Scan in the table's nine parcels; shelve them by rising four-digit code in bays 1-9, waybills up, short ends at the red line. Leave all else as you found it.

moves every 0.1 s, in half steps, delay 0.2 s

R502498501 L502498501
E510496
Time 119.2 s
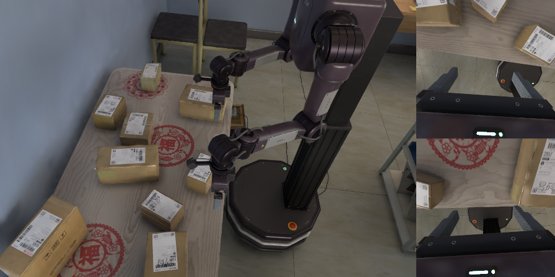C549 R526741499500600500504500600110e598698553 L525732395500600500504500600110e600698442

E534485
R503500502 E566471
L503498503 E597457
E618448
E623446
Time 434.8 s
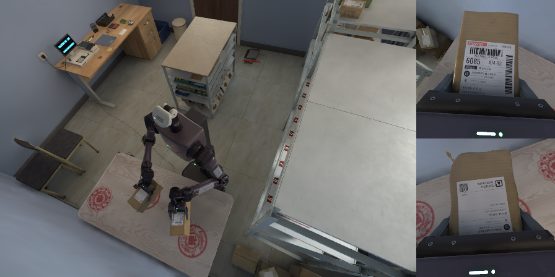C561 R353867337464582455422500562108e354851445 L423861295501581442400500499097e495852362

hold
hold
hold
hold
R501494507 L499494508
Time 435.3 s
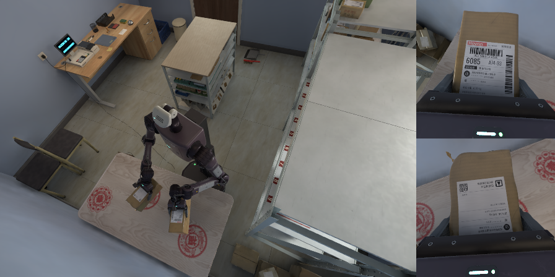C561 R352864338463582456423499564108e353851445 L422858298498582442400500504097e495853363

R502494506 L499496508
R502494506
hold
hold
hold
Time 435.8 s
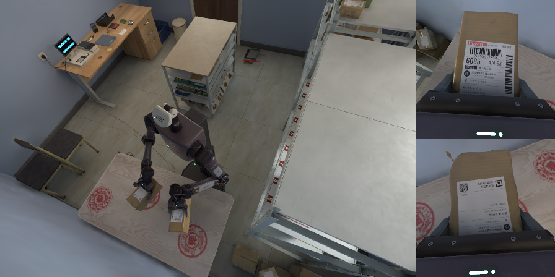C561 R352864339463582456423499564108e353851445 L422858299498582442400500504097e496852363

R501488504e509496495 L501486504e491496505
R501472504e509482495 L501472504e491482505
R503456503e505466496 L501456504e491468502
R503446503e505460493 L501444507e488462502
R503442503e506460492 L501440507e484462503
R501448504e503460495 L501446504e490462500
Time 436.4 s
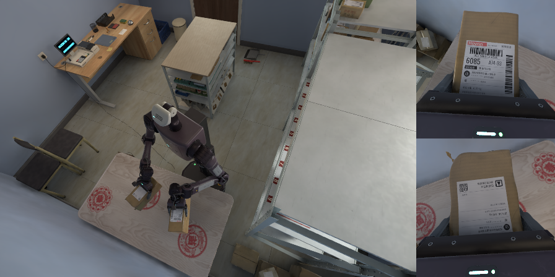C561 R352859339463582456423499564108e354847445 L422854299498582442400500504097e495848364

R501454504e502460496 L500452503e496460498
R501464504e498458501 L501462504e503458497
R501478504e495468504 L501478504e507466496
R501492504e496486501 Le505486496
hold
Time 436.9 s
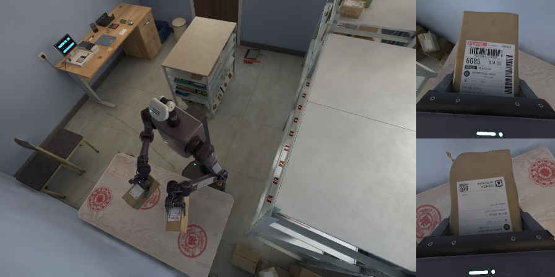C561 R353847339463581456423500564108e354835445 L422842299498581442400500504097e494837364

hold
hold
hold
B499500503
B496501510
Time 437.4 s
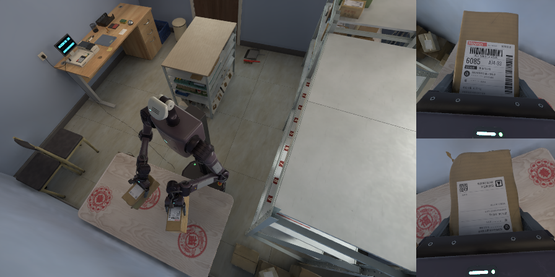C561 R352846339463582456423500564108e354833445 L422841299498582442400500504097e495835363

B493501519
B490502527
B486502536
B483503544
B481503551
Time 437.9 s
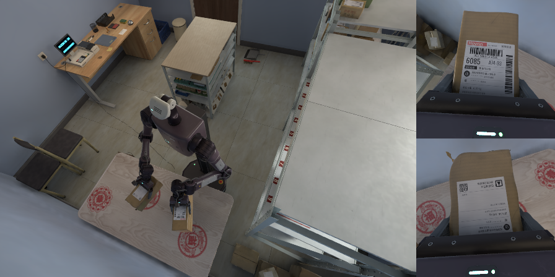C561 R361846336466582453419500559108e355833443 L433841301502582442400500497097e501835368

B478503558
B476503564
L499492507 B474503569
B473503573
B471504576
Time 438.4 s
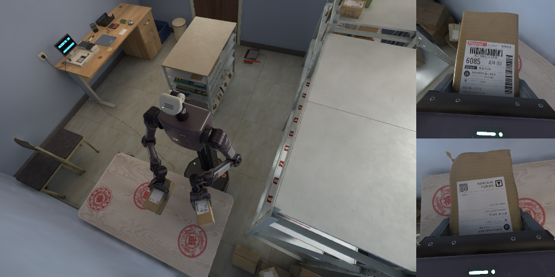C561 R387846330475582448409499542108e361833433 L464841309513582444402500478097e519835390

B470504578
B470503579
B470503580
B470504580
B471504577
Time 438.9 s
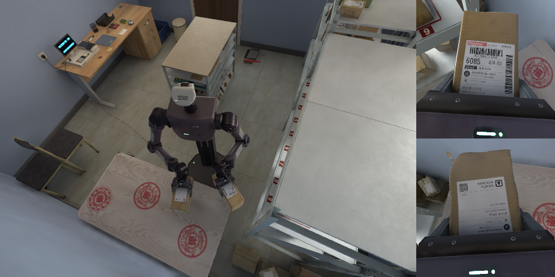C561 R432846331493581442401499511108e372833422 L512841337530582451415500448097e536835427

B472503574
B474503571
B475503567
B477503561
B480503555
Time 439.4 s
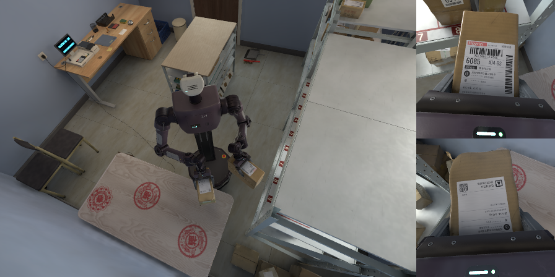C561 R470846345510581443402499482108e387833414 L544841373543582461433500426097e542835467

B482503548
B485502540
B488502532
B491502524
B494501515
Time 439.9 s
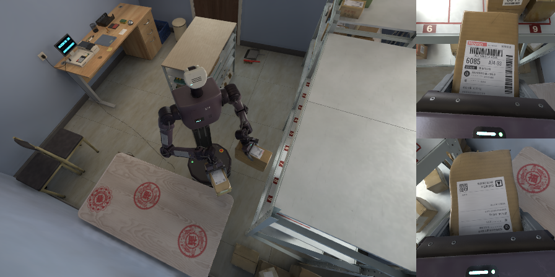C561 R491846359520581446407499464108e398833412 L559841401550582470448500414097e539835494

hold
hold
hold
hold
hold
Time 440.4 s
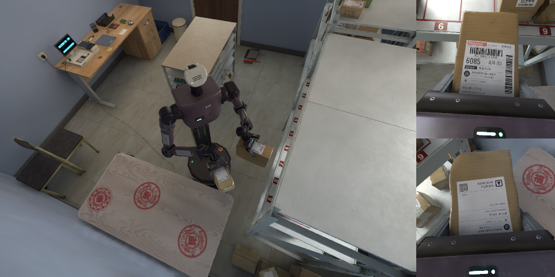C561 R495846362522582447408499460108e401833411 L561841406551582472451500413097e538835501

hold
L538480499500498500500
L578468491500496500500
L593466486498494499500
L592468486498494499500
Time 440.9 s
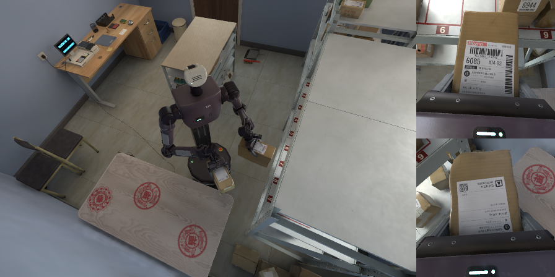C561 R495846363523581447408500460108e400833411 L568838406551582473452501412097e536836499

L590470485500496500500
L587474481500496500500
L584482473
L580490467
L579494465
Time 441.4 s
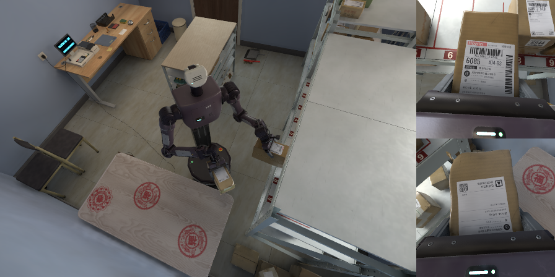C561 R495846362523581447408499460108e400833411 L594833400552582475456501410097e536837484

L577494464
L575494463
L575494463
L575494463
L575494463
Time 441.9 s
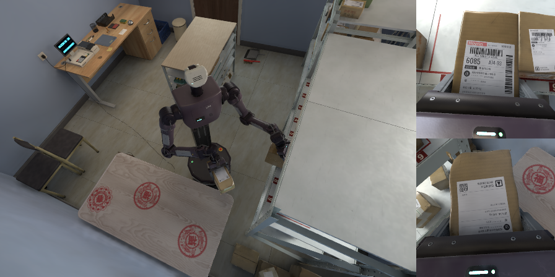C561 R495846362522582447408499460108e400833411 L617834389552582475456501410097e548832473

L577494464
L574494465
L566496468
L558496473
L546498479
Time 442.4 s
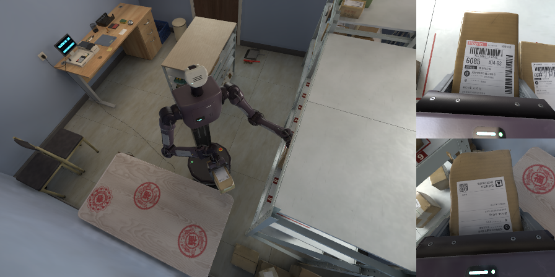C561 R495846362522582447408499460108e400833411 L639836378552582475456500410097e562821464

L535498485
L516502494e518474488
L501504503
L496500505
hold
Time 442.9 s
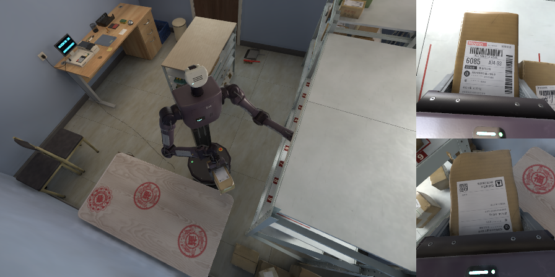C561 R495846362522582447408499460108e400833412 L649840373552582475456500410097e569812459

hold
hold
L497502503500500500511
hold
hold
hold
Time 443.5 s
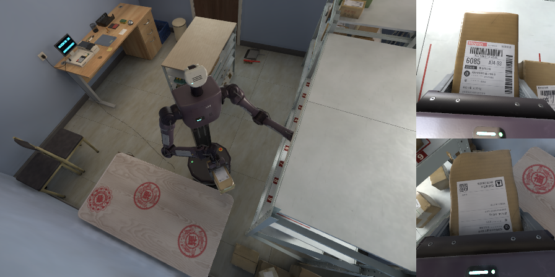C561 R495846362523581447408500460108e400833411 L649840374552581475456500410097e569812460

hold
hold
L489496504
L456496520
L420498539
